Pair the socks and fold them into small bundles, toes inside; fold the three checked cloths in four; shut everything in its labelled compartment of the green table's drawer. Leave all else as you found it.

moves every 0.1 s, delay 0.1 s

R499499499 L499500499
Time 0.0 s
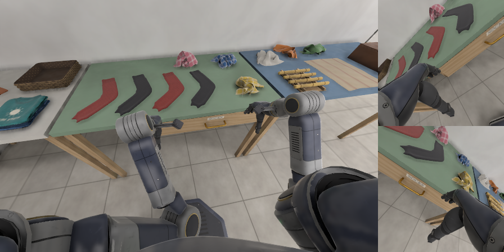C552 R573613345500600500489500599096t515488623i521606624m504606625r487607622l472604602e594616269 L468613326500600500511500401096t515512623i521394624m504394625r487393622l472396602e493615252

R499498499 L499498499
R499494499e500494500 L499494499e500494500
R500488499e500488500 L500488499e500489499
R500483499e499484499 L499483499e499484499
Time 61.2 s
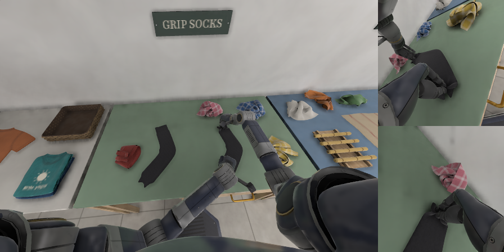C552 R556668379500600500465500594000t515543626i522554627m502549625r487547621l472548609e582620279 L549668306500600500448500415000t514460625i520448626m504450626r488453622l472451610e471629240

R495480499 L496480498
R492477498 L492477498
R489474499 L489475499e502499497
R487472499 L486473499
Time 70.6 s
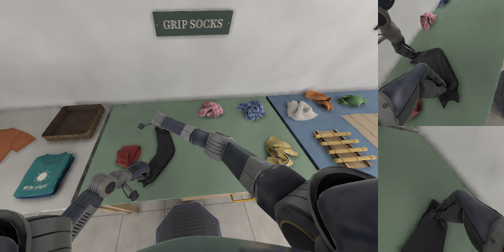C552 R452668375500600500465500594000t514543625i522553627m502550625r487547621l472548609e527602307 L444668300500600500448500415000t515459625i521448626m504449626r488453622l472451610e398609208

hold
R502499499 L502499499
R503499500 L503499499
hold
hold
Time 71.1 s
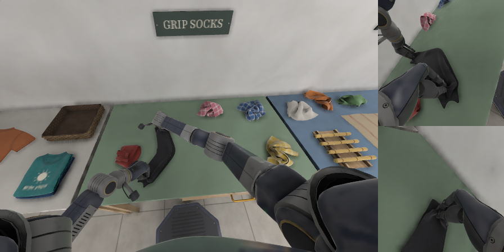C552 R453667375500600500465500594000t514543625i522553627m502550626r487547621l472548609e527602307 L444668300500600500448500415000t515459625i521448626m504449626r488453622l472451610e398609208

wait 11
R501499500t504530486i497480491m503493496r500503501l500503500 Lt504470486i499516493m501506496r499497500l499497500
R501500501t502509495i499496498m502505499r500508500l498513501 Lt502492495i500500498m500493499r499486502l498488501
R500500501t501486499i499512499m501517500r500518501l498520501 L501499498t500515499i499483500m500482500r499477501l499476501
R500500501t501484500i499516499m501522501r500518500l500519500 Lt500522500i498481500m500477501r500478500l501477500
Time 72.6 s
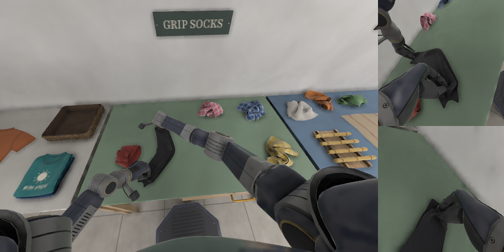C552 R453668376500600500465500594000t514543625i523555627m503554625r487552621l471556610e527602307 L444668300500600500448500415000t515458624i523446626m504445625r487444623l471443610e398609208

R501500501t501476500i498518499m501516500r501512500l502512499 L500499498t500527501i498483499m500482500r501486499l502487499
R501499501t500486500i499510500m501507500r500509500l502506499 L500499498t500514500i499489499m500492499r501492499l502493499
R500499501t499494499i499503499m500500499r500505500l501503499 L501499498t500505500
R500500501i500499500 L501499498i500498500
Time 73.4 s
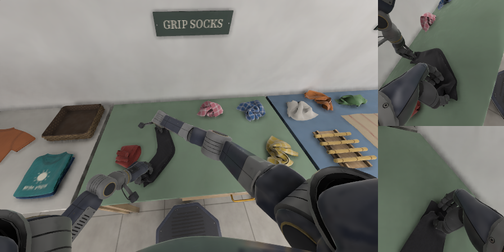C552 R452668378500600500465500594033t515522624i521571625m504571625r487571622l472574609e524600307 L444667299500600500448500415042t515482624i521425625m504425625r488424622l473423610e398608207

R501499501 L500499498
R501500501
hold
hold
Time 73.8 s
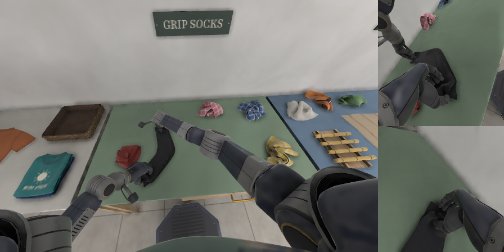C552 R452668379500600500465500594033t515522624i521571625m504571625r487571622l472574609e523599307 L444667299500600500448500415042t515482624i521425625m504425625r488424622l473423610e398608207

hold
R501494499
R502487499
R502481499
R502479499
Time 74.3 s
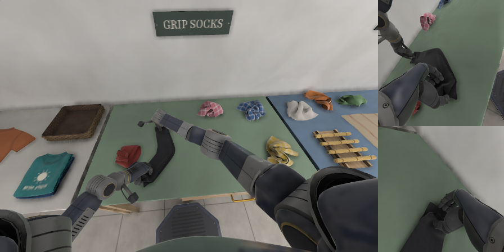C552 R452666379500600500465500594033t515523624i521571625m504571625r487571622l472574609e524599308 L444667299500600500448500415042t515482624i521425625m504425625r488424622l473423610e398608207

R504477499
R510476498
R520476496e526504506
R531477494e535508505
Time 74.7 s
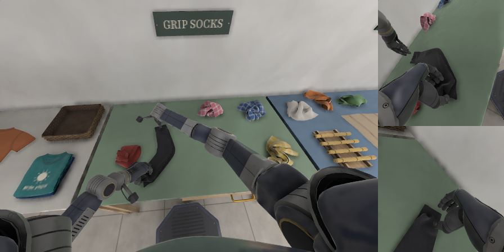C552 R454656378500600500465500594033t515523624i521571625m504571625r488571622l472574609e529600309 L444667299500600500448500415042t515482624i521425625m504425625r488424622l473423610e398608207

R541478493e540512500 Le496497502
R548479492e542513496
R551480491
R551482490
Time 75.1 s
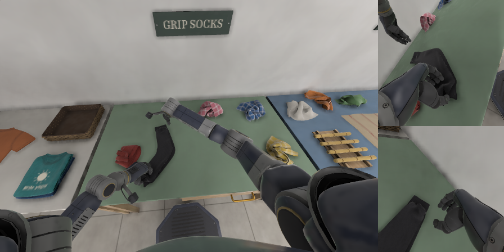C552 R470646376500600501465499594033t515523624i521571625m504571625r488571622l472574609e546605309 L444667298500600500448500415042t515482624i521425625m504425625r488424622l473423610e397607207

R549486491
R546489491
R543490491499501499500e528508486
R542491491499502499500e526507486
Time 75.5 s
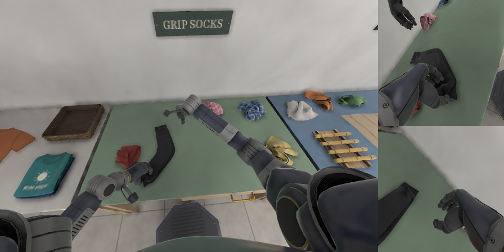C552 R491640372499600501465499594033t515523624i521571625m504571625r488571622l472574609e562611303 L444667299500600500448500415042t515482624i521425625m504425625r488424622l473423610e397607207

R542492491e524507483
R542492490500502500500e522508481
R541492490500502500500
R541493490499502500500
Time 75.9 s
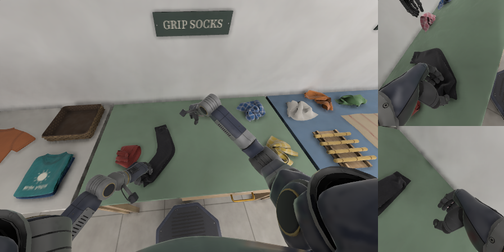C552 R509636368500600501468499595033t515523624i521571625m504571625r488571622l472574609e573615295 L444667299500600500448500415042t515482624i521425625m504425625r488424622l473423610e397607207

R542492490
R542492489500502499500
R542493489e515505479
R542494488500502500500e515503480
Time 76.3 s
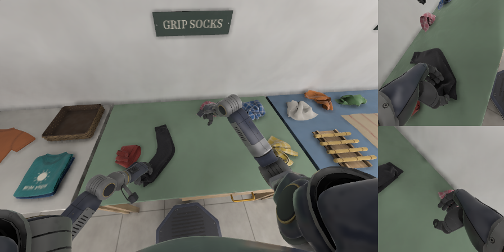C552 R527633364500600500471500596033t515523624i521571625m504571625r488571622l472574609e580618285 L444667299500600500448500415042t515482624i521425625m504425625r488424622l473423610e396607207

R542494488499502500500
R543494488499502500500
R543494488500502500500
R543496487500502500500
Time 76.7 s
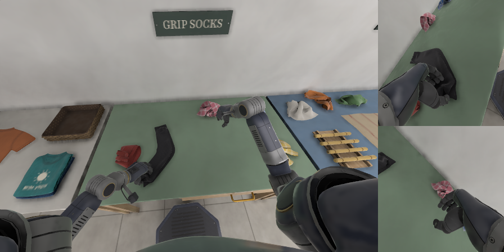C552 R546630359500600500474500596033t515523624i521571625m504571625r488571622l472574609e585620276 L444667299500600500448500415042t515482624i521425625m504425625r488424622l473423610e396607207

R543496486
R543496486500502499500
R543496486e509499483
R543497486499502500500e510497484
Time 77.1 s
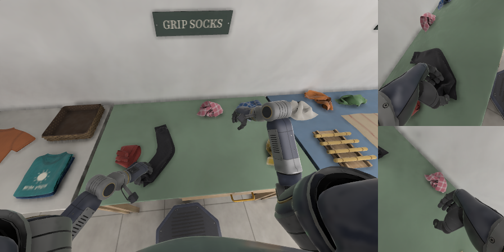C552 R565628353500600501476499597033t515523624i521571625m504571625r488571622l472574609e587622267 L444667299500600500448500415042t515482624i521425625m504425625r488424622l473423610e396607208

R543498486499502500500
R540498487500502500500
R533499489
R524499491500501500500
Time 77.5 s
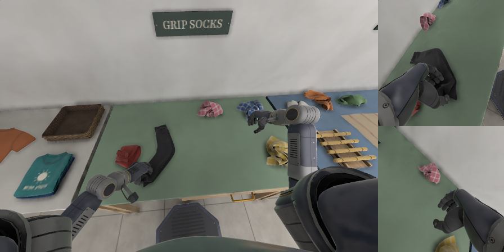C552 R583628347500600500479500598033t515523624i521571625m504571625r488571622l472574609e590621260 L444667299500600500448500415042t515482624i521425625m504425625r488424622l473423610e396607208

R513499495
hold
hold
hold
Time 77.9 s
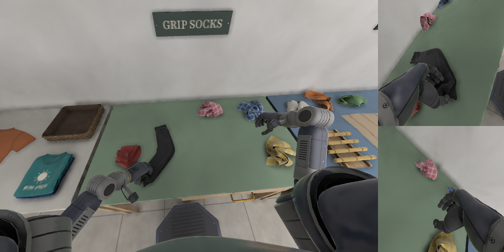C552 R590628345500600500480500598033t515523624i521571625m504571625r488571622l472574609e591621258 L444667299500600500448500415042t515482624i521425625m504425625r488424622l473423610e396607208

hold
hold
R499500498
hold
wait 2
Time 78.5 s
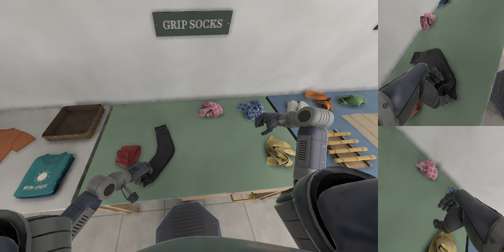C552 R590628345500600500480500598033t515523624i521571625m504571625r488571622l472574609e591621258 L444667299500600500448500415042t515482624i521425625m504425625r488424622l473423610e396607208

L501506500
L503511502
L503508502
Lm500499501
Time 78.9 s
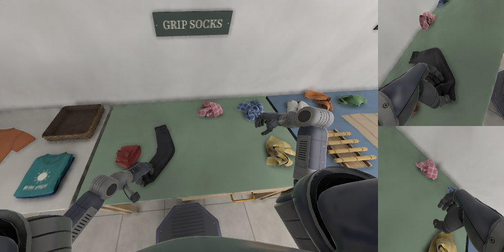C552 R590628345500600500480500598033t515523624i521571625m504571625r488571622l472574609e591621258 L444670300500600500448500415040t515482624i521427625m504426624r488424622l473423610e397608208

Li500497501
hold
Lt500496500i500501501m500502501r500505500l500502499
L500503499t500495500i500503501m500504501
L501503500t500495500i500504501r500505500l500504500
